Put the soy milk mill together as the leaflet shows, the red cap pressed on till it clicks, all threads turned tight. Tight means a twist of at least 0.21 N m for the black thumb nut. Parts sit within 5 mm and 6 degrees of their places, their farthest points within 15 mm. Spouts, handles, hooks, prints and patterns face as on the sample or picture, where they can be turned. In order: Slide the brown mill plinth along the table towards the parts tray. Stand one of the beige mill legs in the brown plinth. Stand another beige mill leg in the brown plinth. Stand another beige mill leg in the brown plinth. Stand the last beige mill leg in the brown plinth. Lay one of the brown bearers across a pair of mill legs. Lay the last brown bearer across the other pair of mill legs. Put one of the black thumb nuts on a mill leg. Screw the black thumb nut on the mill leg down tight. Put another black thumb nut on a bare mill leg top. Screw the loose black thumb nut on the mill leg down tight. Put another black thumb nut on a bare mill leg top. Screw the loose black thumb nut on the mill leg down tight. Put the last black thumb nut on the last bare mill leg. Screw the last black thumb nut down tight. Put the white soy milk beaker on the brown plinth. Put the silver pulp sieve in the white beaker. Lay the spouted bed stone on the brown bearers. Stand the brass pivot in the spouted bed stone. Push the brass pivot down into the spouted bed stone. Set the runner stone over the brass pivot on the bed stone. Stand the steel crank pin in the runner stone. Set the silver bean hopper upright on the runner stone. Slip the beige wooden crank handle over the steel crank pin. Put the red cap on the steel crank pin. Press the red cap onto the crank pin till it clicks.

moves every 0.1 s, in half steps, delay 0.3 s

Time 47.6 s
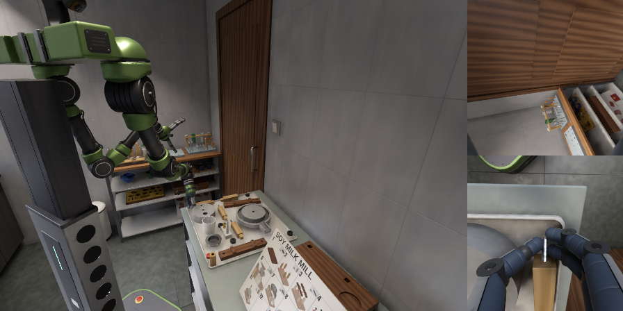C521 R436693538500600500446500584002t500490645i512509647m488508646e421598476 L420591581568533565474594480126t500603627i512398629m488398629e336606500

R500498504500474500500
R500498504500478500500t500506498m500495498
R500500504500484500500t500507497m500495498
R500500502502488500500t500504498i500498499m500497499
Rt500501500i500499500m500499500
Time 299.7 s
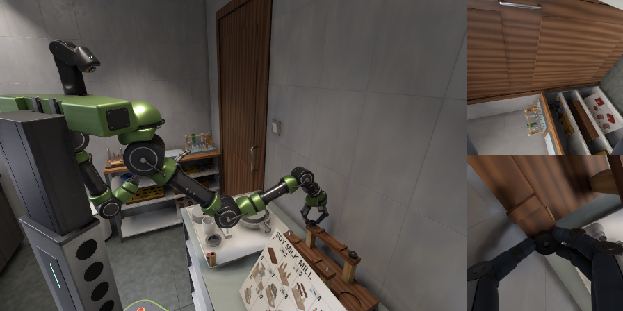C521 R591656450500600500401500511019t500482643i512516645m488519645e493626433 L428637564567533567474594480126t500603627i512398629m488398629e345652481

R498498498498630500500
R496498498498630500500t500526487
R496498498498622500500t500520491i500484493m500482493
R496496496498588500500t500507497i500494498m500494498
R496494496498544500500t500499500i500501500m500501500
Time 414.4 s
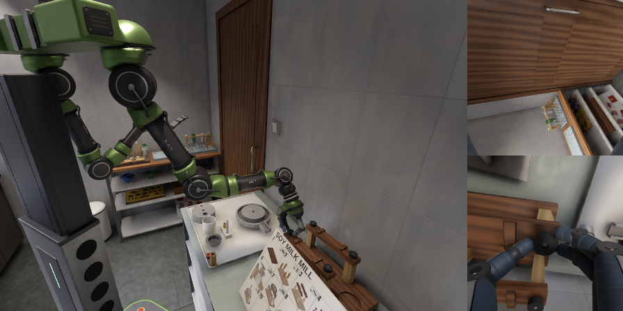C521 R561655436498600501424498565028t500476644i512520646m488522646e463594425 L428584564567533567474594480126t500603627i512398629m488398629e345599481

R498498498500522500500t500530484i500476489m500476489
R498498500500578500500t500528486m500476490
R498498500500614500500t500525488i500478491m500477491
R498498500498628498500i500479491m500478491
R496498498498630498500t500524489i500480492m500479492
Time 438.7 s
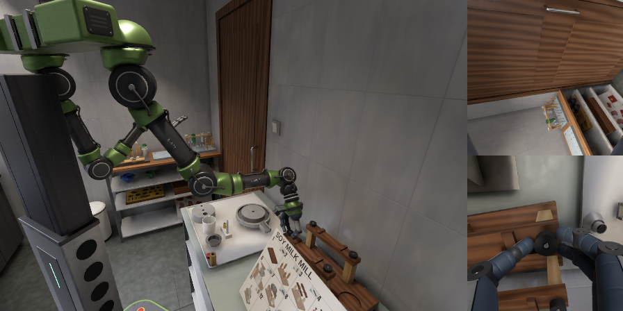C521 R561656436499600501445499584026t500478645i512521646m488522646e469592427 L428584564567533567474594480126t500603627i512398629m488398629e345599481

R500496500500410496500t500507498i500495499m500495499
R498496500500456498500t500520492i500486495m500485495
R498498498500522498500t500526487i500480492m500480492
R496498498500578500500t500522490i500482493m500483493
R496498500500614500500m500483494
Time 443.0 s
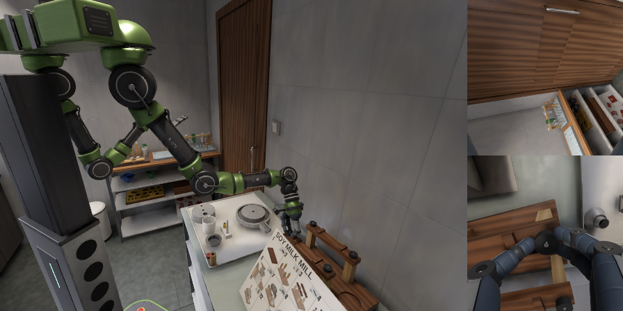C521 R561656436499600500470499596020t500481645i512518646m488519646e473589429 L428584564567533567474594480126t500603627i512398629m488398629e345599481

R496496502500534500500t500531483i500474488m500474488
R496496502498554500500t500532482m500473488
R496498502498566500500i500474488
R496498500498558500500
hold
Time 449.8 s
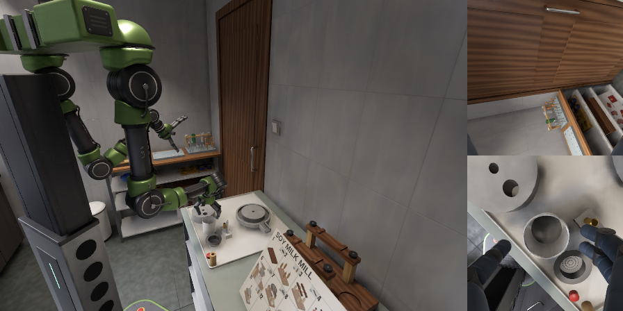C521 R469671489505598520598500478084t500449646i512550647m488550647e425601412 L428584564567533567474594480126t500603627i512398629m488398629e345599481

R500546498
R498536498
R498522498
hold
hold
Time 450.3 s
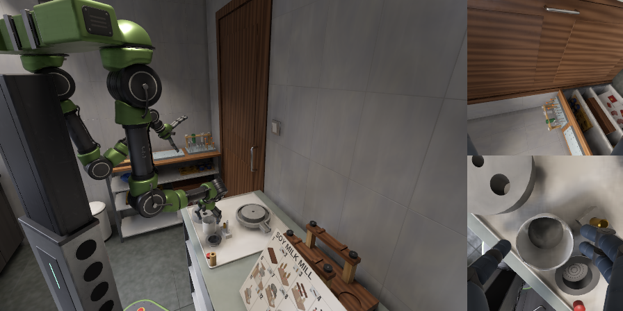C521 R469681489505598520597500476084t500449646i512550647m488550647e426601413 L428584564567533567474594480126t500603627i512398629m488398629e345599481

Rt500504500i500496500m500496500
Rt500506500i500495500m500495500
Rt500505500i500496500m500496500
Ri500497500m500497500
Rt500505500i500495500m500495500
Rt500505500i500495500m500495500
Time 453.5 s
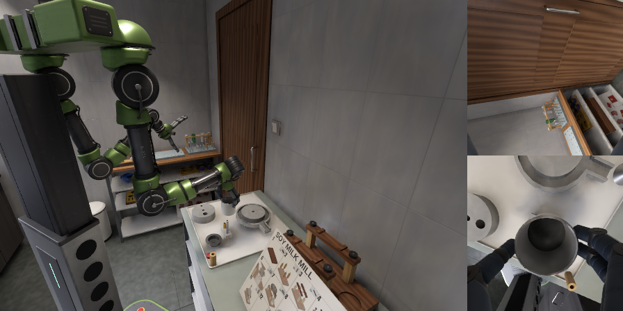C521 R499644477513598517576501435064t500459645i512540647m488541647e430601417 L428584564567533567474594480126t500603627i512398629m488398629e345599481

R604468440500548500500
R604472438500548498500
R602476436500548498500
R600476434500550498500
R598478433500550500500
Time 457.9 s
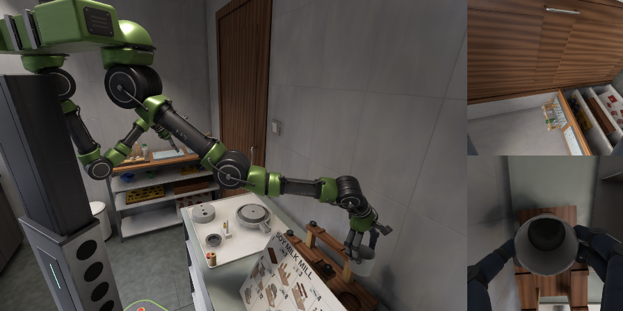C521 R606636385509598482410500455064t500459645i512540647m488541647e500569403 L428585564567533567474594480126t500603627i512398629m488398629e344600481

R498556500e506546500 L498558498e498554498
R496554500e504546500 L496558498e500552498
R496546500e504548500 L496550498e502550502
R496546498e504546500 L496548500e502550502
R496546498e504546500 L496548500e502550502
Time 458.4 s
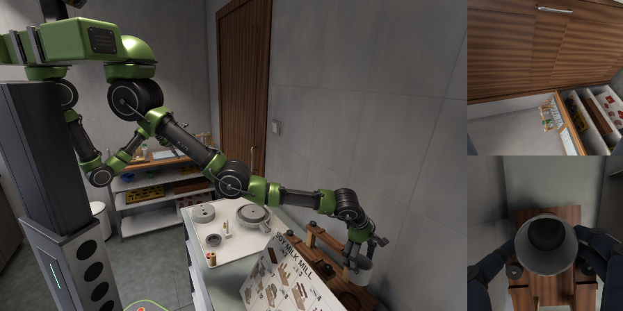C521 R606649385509598482410500456064t500459645i512540647m488541647e500578403 L428598564567533567474594480126t500603627i512398629m488398629e344611480

R496548498e504546500 L496550500e502550502
R496548500e504546500 L496550498e502550502
R496546500e504546500 L498548498e502550502
R496542500e504546500 L498544498e504550502
R496542500e504546500 L496546498e502550502
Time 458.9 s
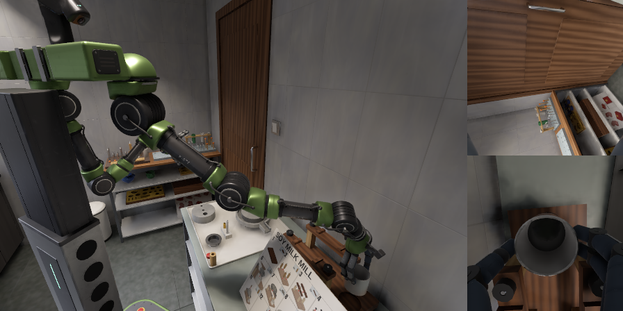C521 R606660385509598482410500455064t500459645i512540647m488541647e500589403 L428609564567533567474594480126t500603627i512398629m488398629e344621480

R496544500e504546500 L496548500e502550502
R496544500e504546500 L496546500e502550502
R496534498e502548500 L496536500e508548508
R496520498e502536500 L496522498e508536508
hold
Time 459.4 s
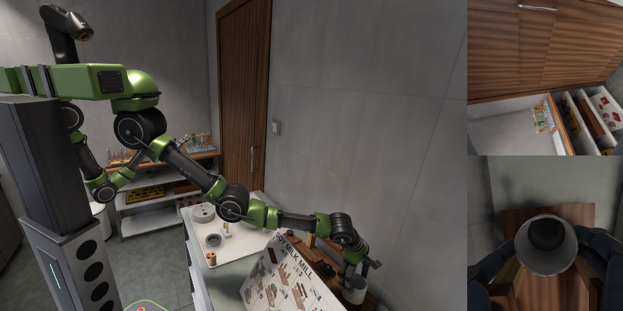C521 R606669385509598482410500455064t500459645i512540647m488541647e500600403 L428619564567533567474594480126t500603627i512398629m488398629e344632480

R498498500
hold
hold
L498500500
hold
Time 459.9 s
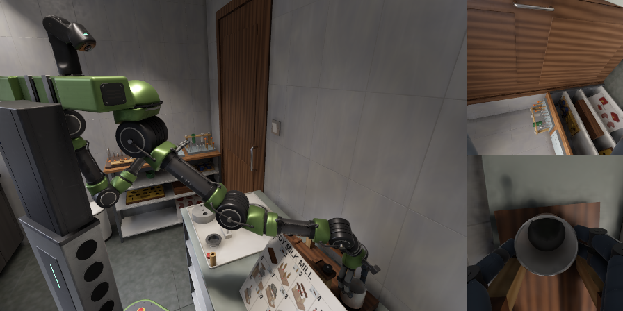C521 R606672385509598482410500455064t500459645i512540647m488541647e500605403 L428621564567533567474594480126t500603627i512398629m488398629e345636481

R496500500500502500500
R494508498
R492514498
R492516498
R494514500
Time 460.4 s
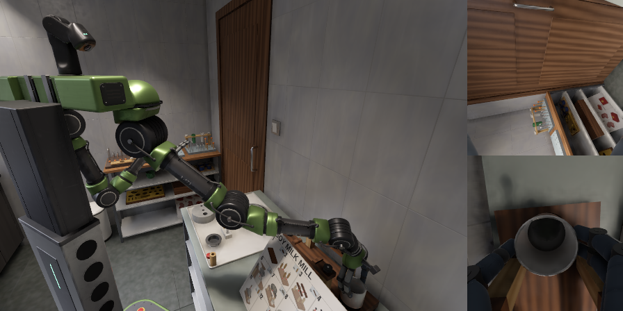C521 R605673385509598481410500456064t500459645i512540647m488541647e500605403 L428621564567533567474594480126t500603627i512398629m488398629e345636481

R496514500
R498512500
hold
hold
hold
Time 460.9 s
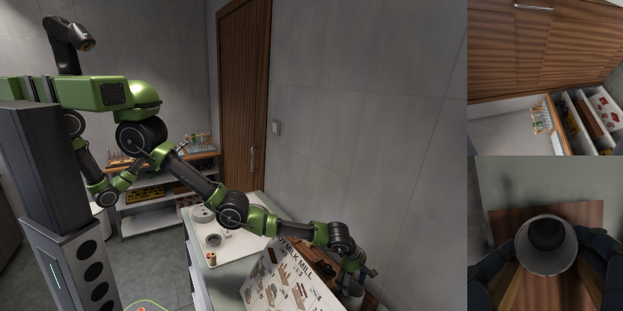C521 R605677385509598482410500456064t500459645i512540647m488541647e500604403 L428621564567533567474594480126t500603627i512398629m488398629e345636481

Rt500510499i500492499m500491499
R496498498t500503500i500498500m500497500
Rt500499500i500501500m500501500
Rt500498500i500502500m500502500
Rt500497500i500504500m500504500
Rt500495500i500505500m500505500
R498496500t500490500i500509500m500508500
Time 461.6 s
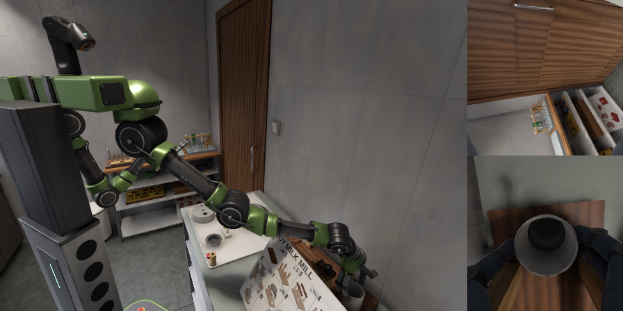C521 R605677385509598481410500456067t500458646i512541647m488542647e501604403 L428621564567533567474594480126t500603627i512398629m488398629e345636481

Rt500492500i500507500
Rt500495500
hold
R496490500
R496474498
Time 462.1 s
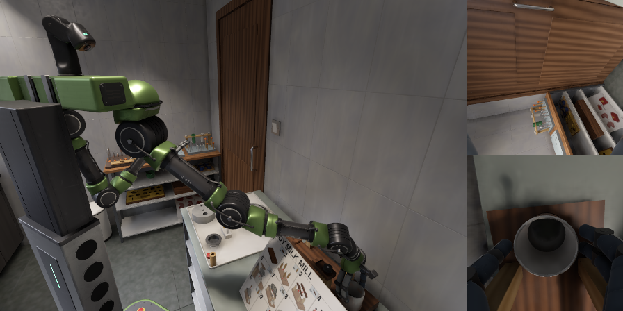C521 R605677385509598481410500456084t500448646i512550647m488550647e501604403 L428621564567533567474594480126t500603627i512398629m488398629e345636481

R496450498t500499500i500501500m500501500
R498420498
R494396504502500502500
R488378510500496502500i500501500
R475376525500490504500
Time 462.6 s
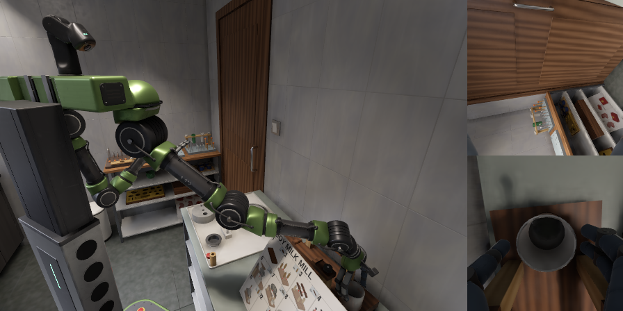C521 R605672384509598481410500456086t500448646i512551647m488551647e499606403 L428621564567533567474594480126t500603627i512398629m488398629e345636481

R458386548500482506500
R438408568502474508500
R421432585502468510500
R409454593502464510500
R401470596500462510500
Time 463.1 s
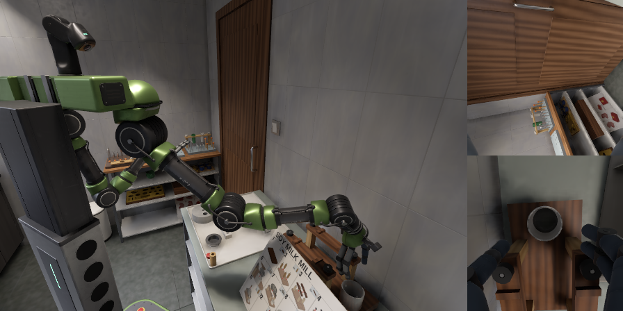C521 R599646391508598483414498449087t500447646i512552647m488551647e496610406 L428621564567533567474594480126t500603627i512398629m488398629e345636481

R397484598502460510500
R395494594502460510500
R393502592502460510500
R391508588502458510500
R389512586502458510500
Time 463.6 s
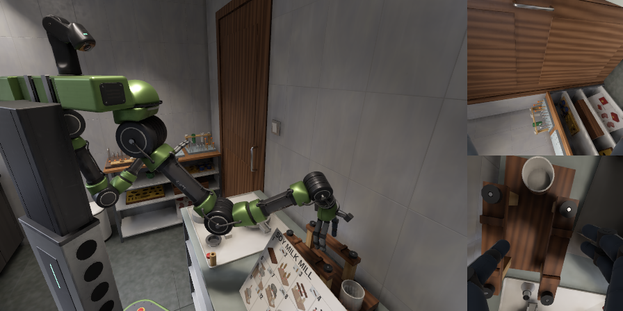C521 R579640411507599485432494427087t500447646i512552647m488551647e485620412 L428621564567533567474594480126t500603627i512398629m488398629e345636481

R387516584502458508500
R385520580502458508500
R383524576502458508500
R380526572504458508500
R380530570504458508500
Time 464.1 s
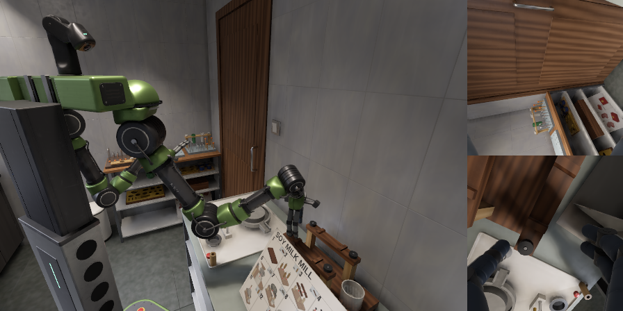C521 R559642428506599488454492411087t500447646i512552647m488551647e471629418 L428621564567533567474594480126t500603627i512398629m488398629e345636481

R378532566504458508500
R378536564504456508500
R378538560504456506500
R378542556504456506500
R378544552504458506500
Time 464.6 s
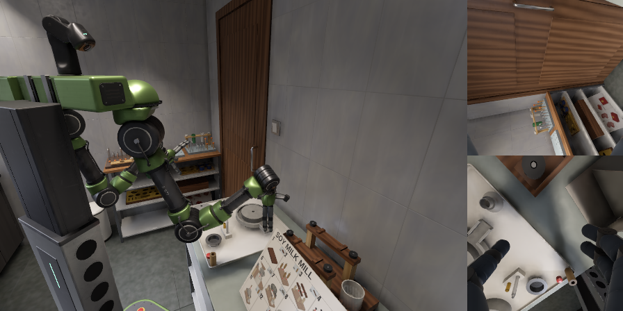C521 R534648443504600491484492402087t500447646i512552647m488551647e453635420 L428621564567533567474594480126t500603627i512398629m488398629e345636481

R378546548504458506500
R378550546504458506500
R379554542506456506500
R381560538506458506500
R383566534506458506500
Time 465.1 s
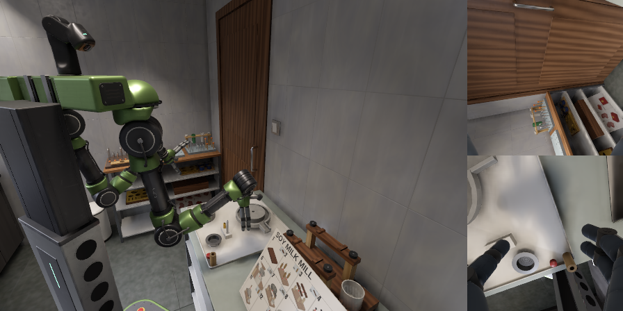C521 R508657455503600494516494402087t500447646i512552647m488551647e433638418 L428621564567533567474594480126t500603627i512398629m488398629e345636481

R393572530506462504500
R407576523506466504500
R431570516504474502500
R456558510502484502500
R478540505502492502500
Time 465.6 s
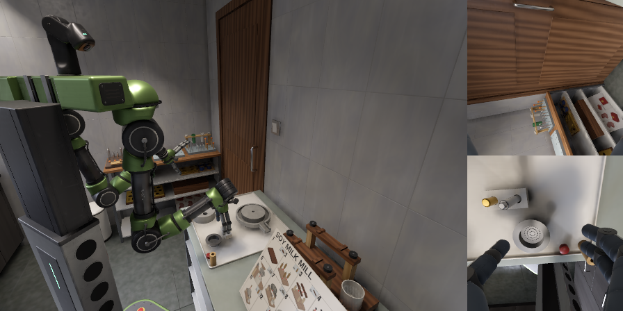C521 R483671464501600499546498411087t500447646i512552647m488551647e416637409 L428621564567533567474594480126t500603627i512398629m488398629e345636481

R492522500
hold
R498502498
hold
hold
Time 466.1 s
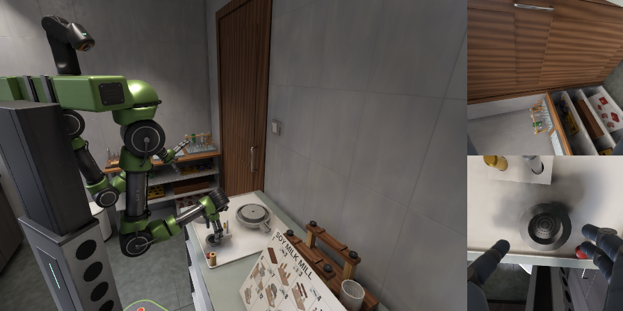C521 R476681466499600500554500416087t500447646i512552647m488551647e412636406 L428621564567533567474594480126t500603627i512398629m488398629e345636481

hold
hold
R500500498
R502500498
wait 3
R500508500
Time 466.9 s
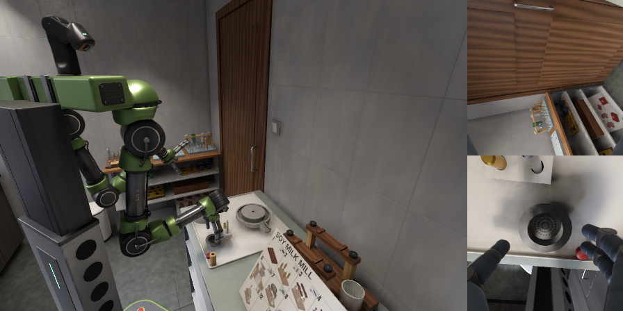C521 R476682465499600500554501416087t500447646i512552647m488551647e412636407 L428621564567533567474594480126t500603627i512398629m488398629e345636481

R500520500500500498500
R500534500
R500540498
R498536498
R498528498
R498516498
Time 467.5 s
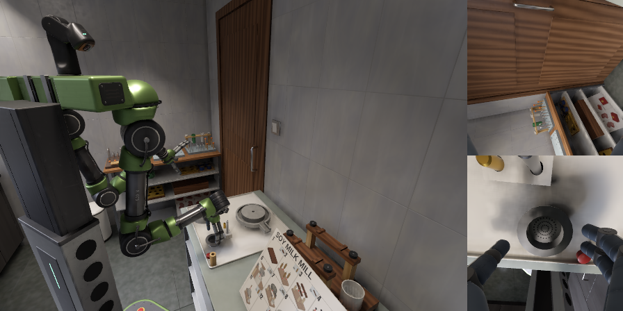C521 R476686466500600500554500416087t500447646i512552647m488551647e412636406 L428621564567533567474594480126t500603627i512398629m488398629e345636481

hold
R500502498
Rt500504500i500496500m500496500
Rt500505500i500495500m500495500
hold
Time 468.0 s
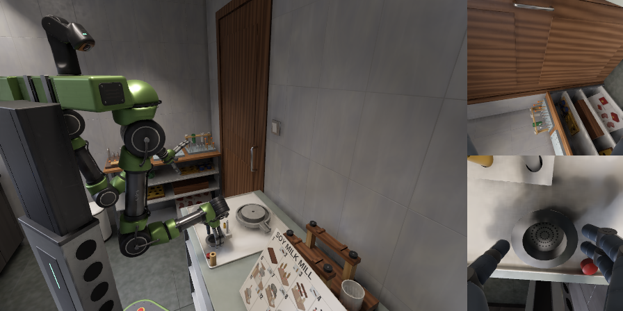C521 R476690465500600500554500416087t500447646i512552647m488551647e412636406 L428621564567533567474594480126t500603627i512398629m488398629e345636481

Rt500505500i500495500m500495500
Rt500502500i500499500m500499500
Rt500502500i500498500m500498500
hold
Rt500502500i500498500m500498500
hold
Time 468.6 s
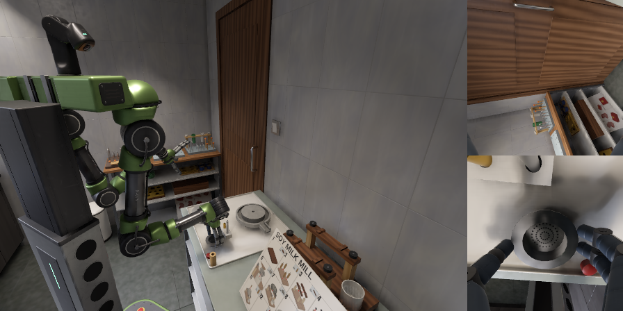C521 R476690465500600500554500416075t500453646i512546647m488545647e412636406 L428621564567533567474594480126t500603627i512398629m488398629e345636481

Rt500502500
Rt500502500i500497500
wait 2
R498484500t500502500
R498466500m500499500
R504436502
R510414504500504500500t500502500m500498500
R526394509500510500500t500501500m500499500
R543384515500516500500t500499500
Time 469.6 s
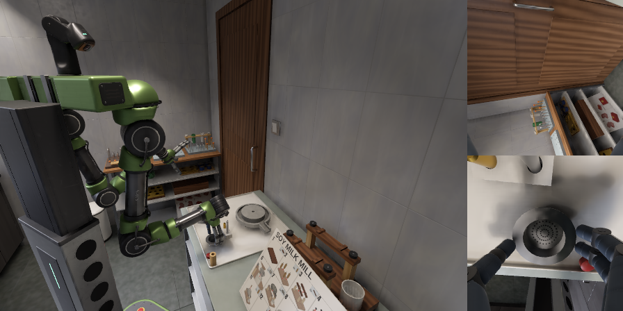C521 R477686466500600500554500416072t500455646i512544647m488544647e412636406 L428621564567533567474594480126t500603627i512398629m488398629e345636481

R565384522500522500500t500499500
R581392525500526500500
R577418521500524500500
R548452512500516500500
hold
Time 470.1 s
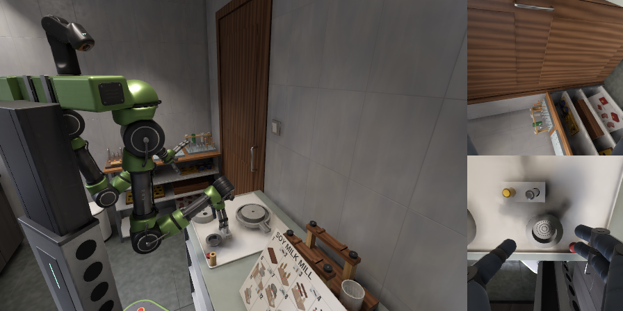C521 R487662469500600500544500410071t500455646i512544647m488543647e424638414 L428621564567533567474594480126t500603627i512398629m488398629e345636481

hold
R496498498500500500500
hold
hold
R500490500500494494500t500498500i500503500m500503500
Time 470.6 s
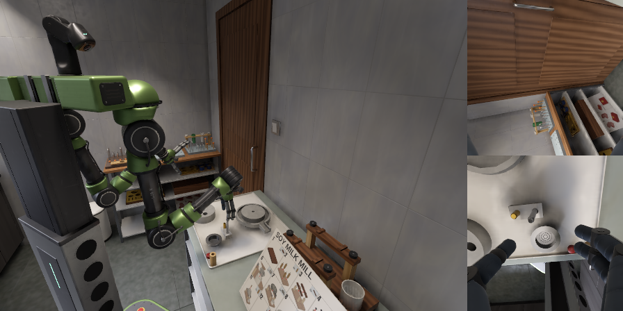C521 R493657471500600500537500407071t500455646i512544647m488543647e431638418 L428621564567533567474594480126t500603627i512398629m488398629e345636481

R502480500500488486500t500492500i500508500m500509500
R504476500497474474500t500492500i500508500
R506480500497464466500
R508488500495452458500
R510492502492446454500
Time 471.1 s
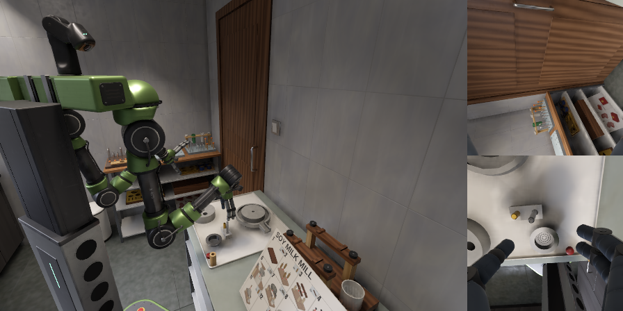C521 R494654471507600500543497410083t500450646i512549647m488549647e431638418 L428621564567533567474594480126t500603627i512398629m488398629e345636481

R508498504490442452500
R508500506490440454500
R504504506490438456500
R502504506489438458500
R500508508487436458500
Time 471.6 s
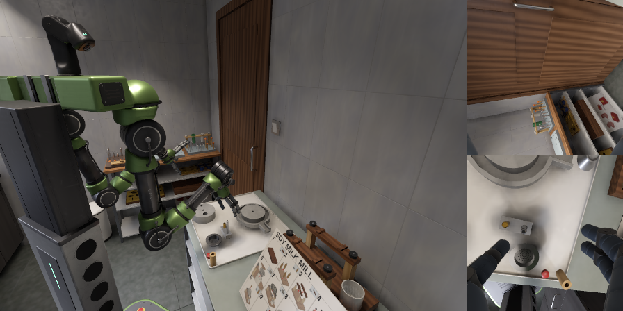C521 R497653472538592503570474433087t500447646i512551647m488552647e426638414 L428621564567533567474594480126t500603627i512398629m488398629e345636481

R498508508487436460500
R496510510485434463500
R494510508485434465500
R490510510483434467500
R488512508481432469500
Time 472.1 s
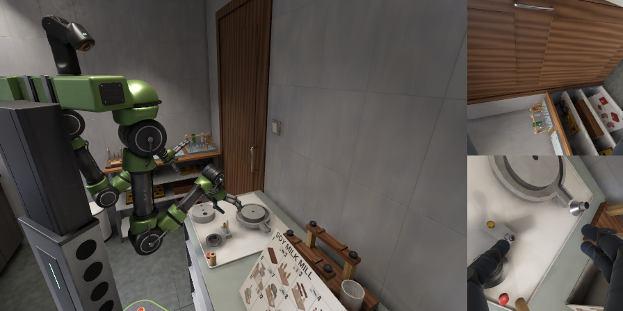C521 R498654474559579519580446474087t500447646i512551647m488552647e419637408 L428621564567533567474594480126t500603627i512398629m488398629e345636481

R486512508479432471500
R484514509477432473500
R482512509477432475500
R480512507477432477500
R478512505475432477500
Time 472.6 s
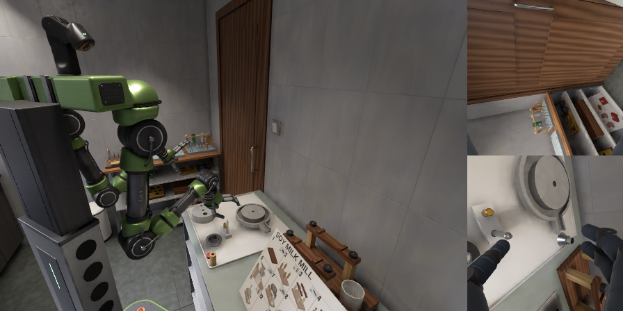C521 R496657477561569539567428521087t500447646i512551647m488552647e415636403 L428621564567533567474594480126t500603627i512398629m488398629e345636481

R478514503473432479500
R476516501471432481500
R476516499469432483500
R474516497469432483500
R474516495467432485500
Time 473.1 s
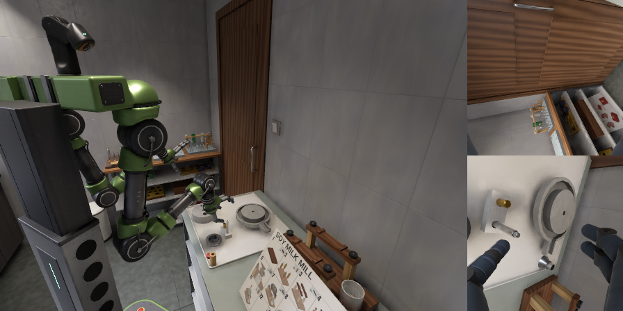C521 R491660478548568555533428561087t500447646i512551647m488552647e413635400 L428621564567533567474594480126t500603627i512398629m488398629e345636481

R474516493466432487500
R476516489464432487500
R476518487464434489500
R475518485464434491500
R477520483462436491500
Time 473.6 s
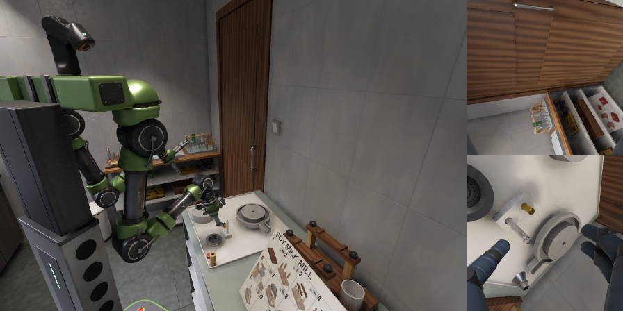C521 R486664477527578556488445583087t500447646i512551647m488552647e414635399 L428621564567533567474594480126t500603627i512398629m488398629e345636481

R477522481460436491500
R479526477458438493500
R479528475456438496500
R481530473454438496500
R483534471454440496500
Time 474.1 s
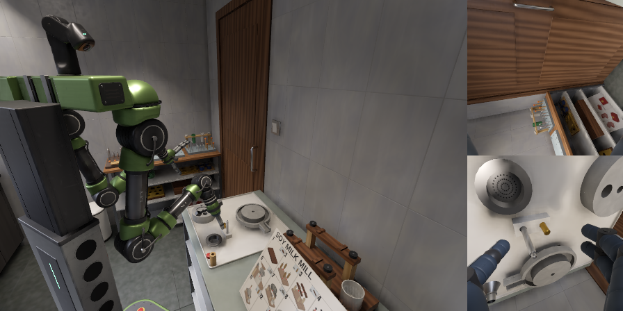C521 R480669474509591540446471579087t500447646i512551647m488552647e416635399 L428621564567533567474594480126t500603627i512398629m488398629e345636481

R487540472456444498500
R489544474460452497500
R491544480470466499500
R494540488480478499500
R498526494
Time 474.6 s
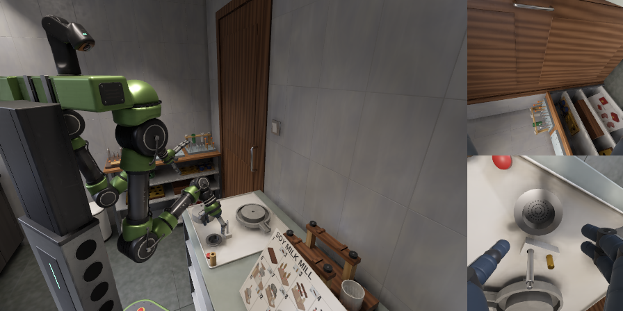C521 R477677467500600509416495554087t500447646i512551647m488552647e419636399 L428621564567533567474594480126t500603627i512398629m488398629e345636481

R498512498
hold
hold
R498508498500500500500
R496520500
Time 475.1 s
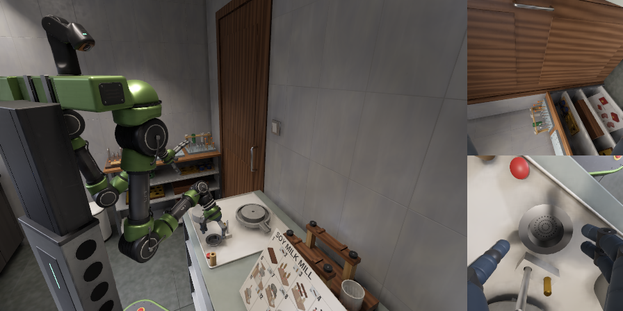C521 R477683466500600500411500546087t500447646i512551647m488552647e419636398 L428621564567533567474594480126t500603627i512398629m488398629e345636481

R496532500
R496538500
R498536498
R498530498
hold
R498508498
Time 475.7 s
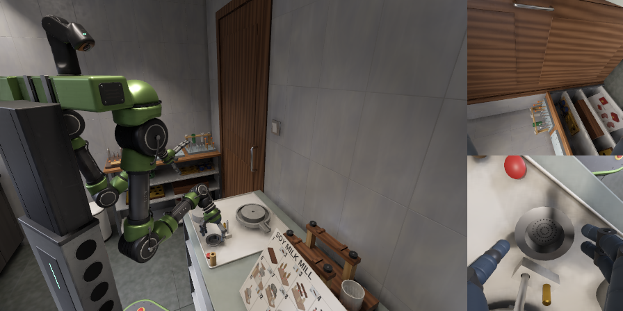C521 R476688466500600500411500546087t500447646i512551647m488552647e419636398 L428621564567533567474594480126t500603627i512398629m488398629e345636481

hold
Rt500504500i500496500m500496500
Rt500505500i500495500
R500498500m500495500
Rt500505500i500495500m500495500
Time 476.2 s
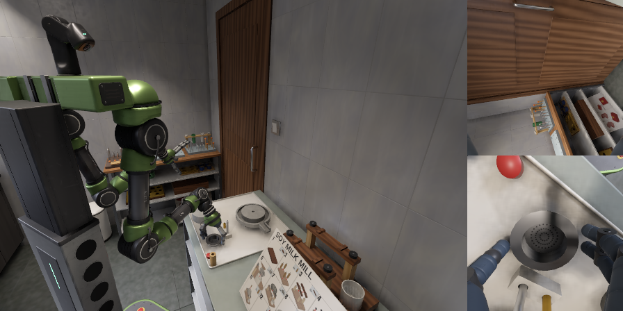C521 R476691466500600500411500546086t500448646i512551647m488551647e419636398 L428621564567533567474594480126t500603627i512398629m488398629e345636481

Rt500504500i500496500m500495500
Rm500498500
Rt500503500
Rt500503500i500498500m500497500
hold
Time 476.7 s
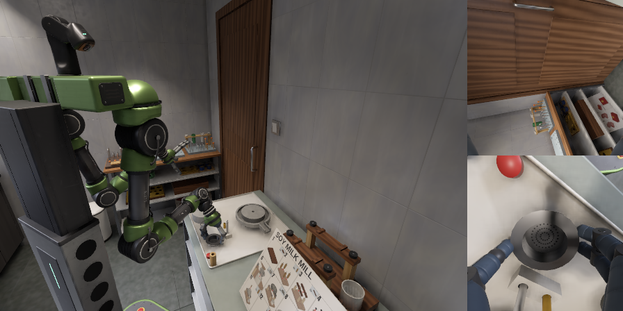C521 R476691466500600500411500545074t500454646i512544647m488546647e419636398 L428621564567533567474594480126t500603627i512398629m488398629e345636481

Rt500503500
Ri500498500
hold
R498496498
R498484498
R498466498
R502440498
R506416498
R516392497
R528378495
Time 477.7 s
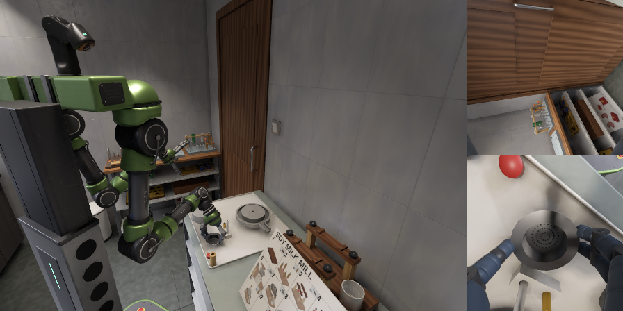C521 R476688466500600500411500546073t500454646i512544647m488546647e419636398 L428621564567533567474594480126t500603627i512398629m488398629e345636481

R548376492498498500500
R566382488
R585398483498496500500
R601414476500496500500
R615432472500496498500
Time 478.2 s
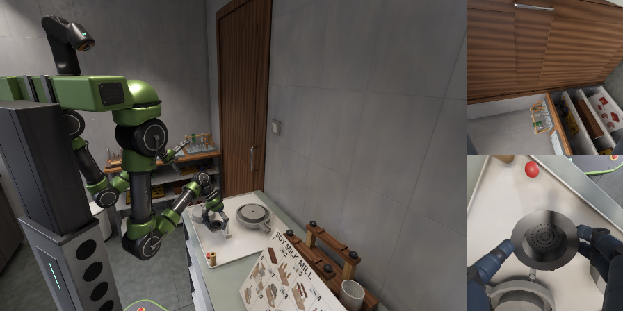C521 R484662465500600500411500545073t500454646i512544647m488546647e422637406 L428621564567533567474594480126t500603627i512398629m488398629e345636481

R623446466500496498500
R627460462500496498500
R627470458500494498500
R626480454
R626486448498496498500
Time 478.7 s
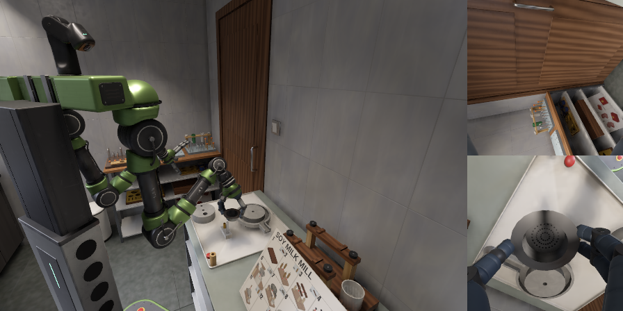C521 R508648459499600500409499542073t500454646i512544647m488546647e435638421 L428621564567533567474594480126t500603627i512398629m488398629e345636481

R626492444498496498500
R624496440500496498500
R620498436500496498500
R618500432500496498500
R616498428500496498500
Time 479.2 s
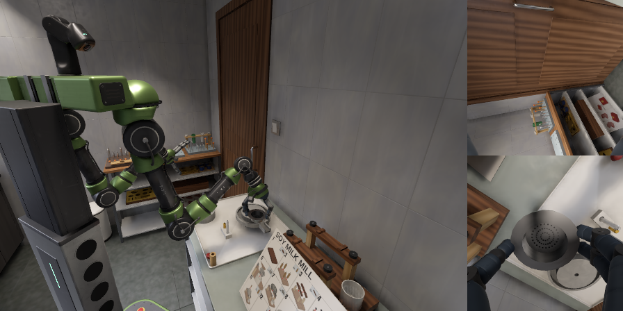C521 R536645448499600499408499539073t500454646i512544647m488546647e452635426 L428621564567533567474594480126t500603627i512398629m488398629e345636481

R613500424500496498500
R609498420500496498500
R607500416500496498500
R603498412500496498500
R601500408500496498500
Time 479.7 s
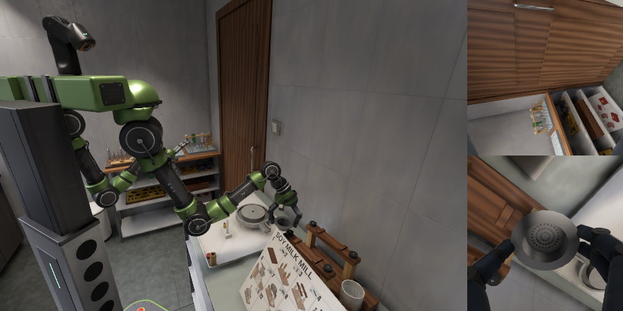C521 R559645434499600500407499536073t500454646i512544647m488546647e470629424 L428621564567533567474594480126t500603627i512398629m488398629e345636481

R597500407
R595500403500496498500
R591498401
R586500397500496498500
R580506397
